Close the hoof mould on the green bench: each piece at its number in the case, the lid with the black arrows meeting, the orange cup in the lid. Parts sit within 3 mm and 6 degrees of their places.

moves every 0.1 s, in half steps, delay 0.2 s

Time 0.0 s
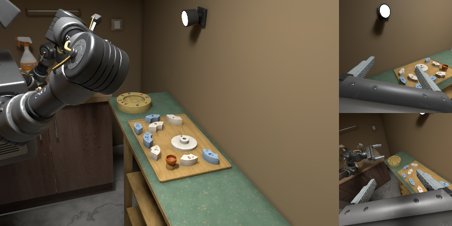C528 R451586511514550586599493488110e470554396 L441620606600507505502539408110e338663621

hold
B503500495
B512500481
B524499463
L510504501 B535498446
R515504500 L517504499 B541498437
R511504497 B543498436
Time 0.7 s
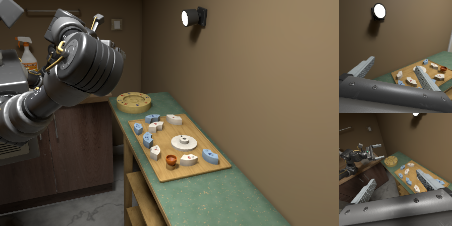C528 R460586506523549584597493478110e469554390 L459619601600507495493539408110e360663627

B541498438
B537498443
B527499458
L496500501 B515499477
R495498503
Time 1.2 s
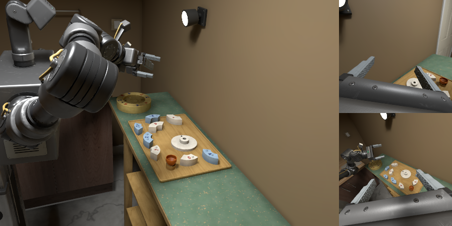C528 R484586491539550578591493459110e466554376 L503620584596507475474539412110e409663631

L486496504
hold
hold
hold
hold
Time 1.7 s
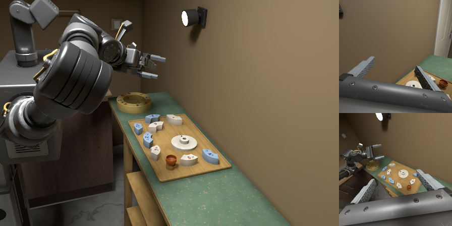C528 R484586490540549577590493458110e466554375 L503620584596507473473539412110e411663631

hold
hold
hold
R500492500e500492500 L500492500e500492500
R502478499e500478500 L502478499e500478500
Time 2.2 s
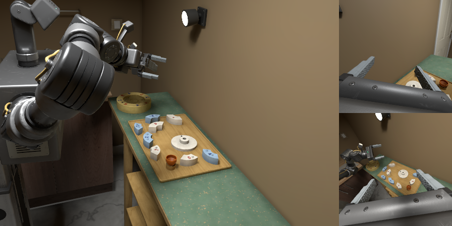C528 R484586490540550577590493457110e466554375 L504620584596507473473539412110e412663631

R501462498e500462500 L501462498e500462500
R498450499e498454499 L498450499e501450502
R498446501e498452501 L498444501e505444506
R499448502e498454501 L499446502e505446506
R500454500e500458500 L500456500e501454502
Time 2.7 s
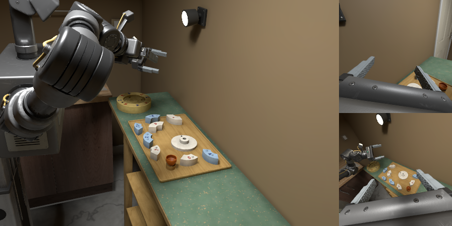C528 R484576490540550577590493457110e466545375 L504610584596507473473539412110e412653631

R501460498e500460500 L501462498e500460500
R501460498e500460500 L501460498e500460500
R500460500e500458500 L500460500e501460498
R500458500e500458500 L500460500e498460499
R500462500e502458501 L500462500e497464497
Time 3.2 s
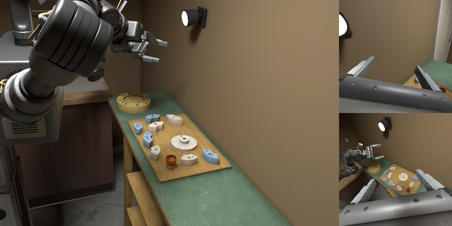C528 R485565490540550577590493457110e466534375 L504598584596507473473539412110e413641632

R500472500e504462501 L500472500e494474492
Le494490492
hold
R500500500
hold
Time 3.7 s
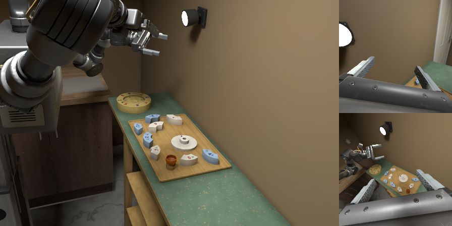C528 R484559490540550577590493457110e466527375 L504593583596507473473539412110e411636630

hold
L494514498500504506460
L489534496502508513460
L483560495506512521460
L477578493506516527460
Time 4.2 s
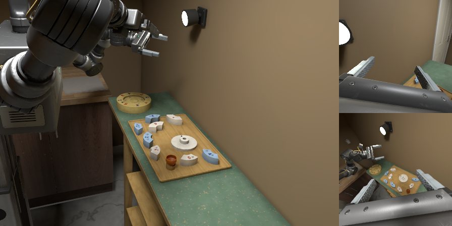C528 R484559490540550577590493457110e466527375 L503596583595511471469538413108e410635632

L475588492507520531460
L473594492510522535472
L472594489511522533500
L470594489513522533500e481472521
L471594491513520533500e484464524
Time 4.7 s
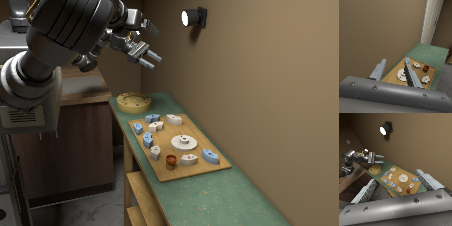C528 R484559490540550577590493457110e466527375 L497619581582538457445533423051e402632636

L470592495515520534500e493460523
L468592494515522532500e504468516
L468592494515522532500e510468514
L468592494516522530500e520470508
L470590495518522531500e527472506
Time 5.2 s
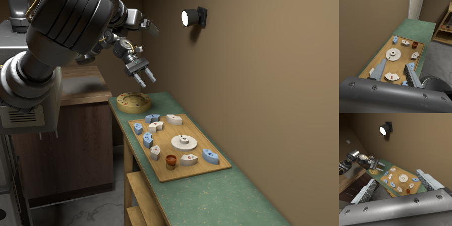C528 R484559490540550577590493457110e466527375 L489643579558565451424522440051e401623641

L468592496520522531500e537476501
L470590497520520529500e543480496
L468590496521520527500e547486491
L469586499521520527500e550488488
L473574500518518522500e546492487
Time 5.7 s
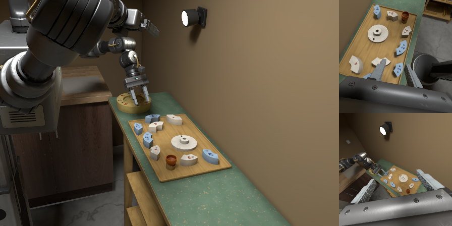C528 R484559490540550577590493457110e466527375 L481667578529585455410509458051e410618641

L479562500516514517500e540494487
L485546500509508511500e526496491
L494530500505504506500e511496497
L498518499e504496499
L500508500e502496501
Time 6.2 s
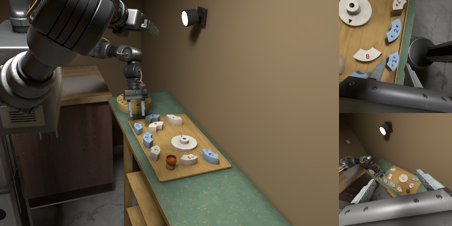C528 R485559490540550577590493457110e466527375 L476682578512592463405500469051e418616638

L500502500e499496502
hold
hold
L506516495
L511534491
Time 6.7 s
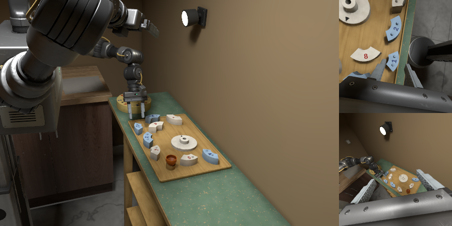C528 R484559490540550577590493457110e466527375 L476683578512592463405500469051e419615638

L511548491500502500500
L508552494
L503546497
L501534498
L500518500
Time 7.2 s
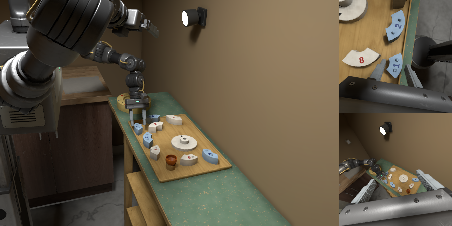C528 R485559490540550577590493457110e466527375 L478694576512592463405500470051e420621635

L500506500
hold
L500500500500500500478
hold
hold
hold
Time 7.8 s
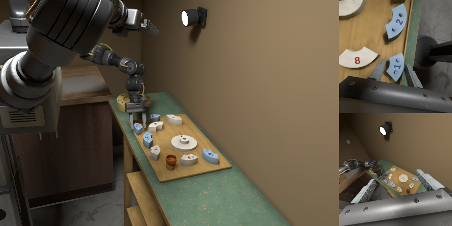C528 R484559490540550577590493457110e466527375 L478697576512592463405500470050e420623635

hold
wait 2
L501498498500500500490
hold
hold
L500500500
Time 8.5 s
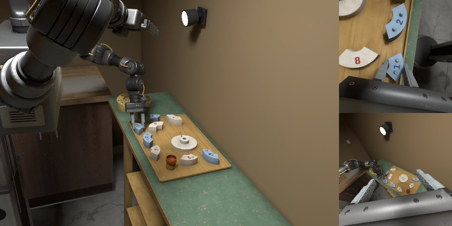C528 R484559490540550577590493457110e466527375 L478697576512592463405500470037e420623635

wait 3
L498474499
L497446503
L492424527
L484422552e474434536
L475438580e451430544
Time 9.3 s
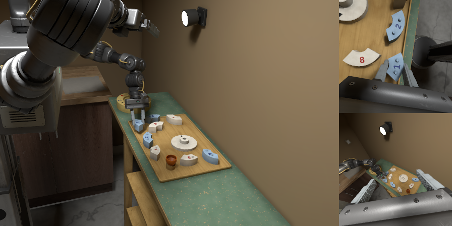C528 R485559490540550577590493457110e466527375 L478688578512592463405500470037e419618637

L468460599500498500500e436444539
L462480610e429458533
L464490610499498502500
L464496612
L466494611500498500500
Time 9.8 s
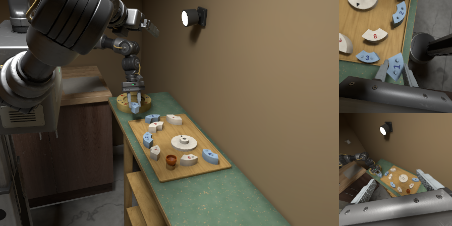C528 R484559490540550577590493458110e466527375 L470678603512592463405500469037e404604646

L464494610
L464494610500498500500
L462496610
L465500607e486476504
L472512592502498501500e499472504
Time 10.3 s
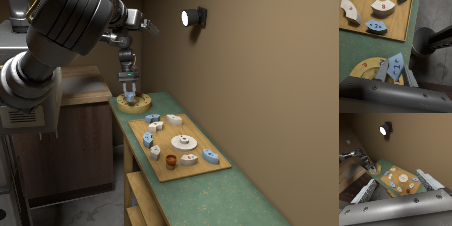C528 R484559490540550577590493457110e466527375 L460677632513592462405500467037e393598649

L478520571e506482502
L488524540e505496497
L496520513
L500514500
L501508498
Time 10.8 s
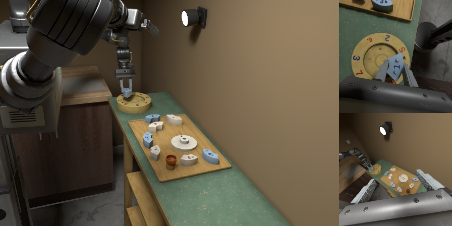C528 R484559490540550577590493457110e466527375 L455681647513592463406500466037e394595649

hold
hold
hold
L501514498500504500500e509498499
L501528498500508500500e520492498
L501530498500508500500e521492498
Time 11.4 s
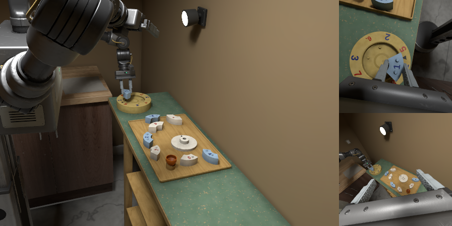C528 R484559490540550577590493457110e466527375 L456682647513592463406500467037e395596649

L500524500e511498497
L500520500501502498500e506502500
L498518499
L498510499
hold
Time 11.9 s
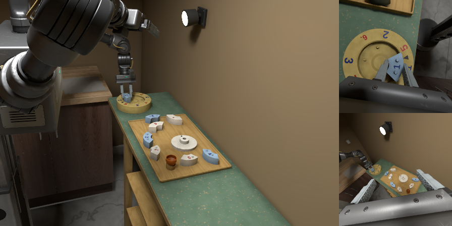C528 R485559490540550577590493457110e466527375 L456689647512592463404500471037e398595649

hold
hold
L500500500
hold
hold
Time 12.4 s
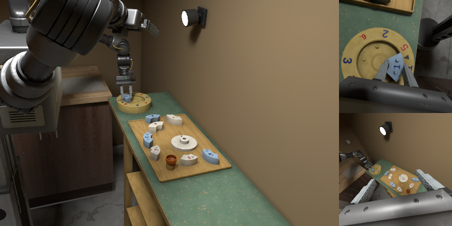C528 R484559490540550577590493457110e466527375 L456690647512592463404500471037e398595649

hold
L500500500500500500515
hold
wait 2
L500498500
L500480500
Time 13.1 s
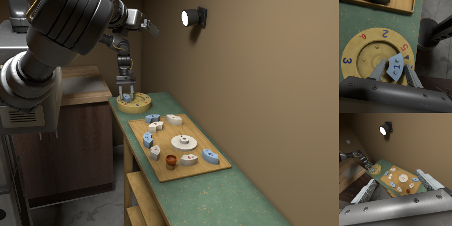C528 R484559490540550577590493457110e466527375 L456690647512592463404500471052e398595649

L501456496
L509440471500502500500
L521438439
L531454413499504502500
L538476397498506501500
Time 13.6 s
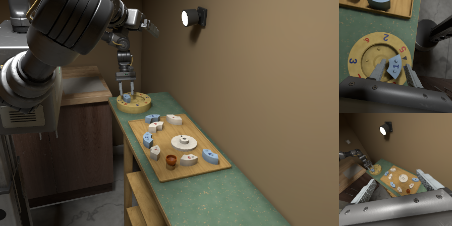C528 R484559490540550577590493457110e466527375 L457681643512592463404501472052e395591650

L542494390498506501500
L542502390498504499500
L541502387498504499500
L539500386498506499500e559508487
L540500389498506499500e564506482
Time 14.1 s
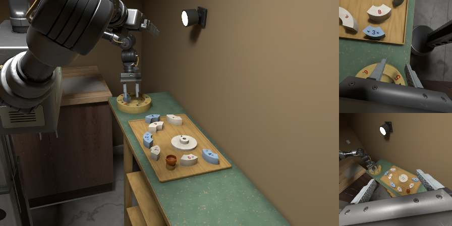C528 R485559490540550577590493457110e466527375 L467677617509592462403500476052e404593648

L540502389
L543502388498504499500
L540502391500506500500
L540502391500506500500
L540502389498506499500
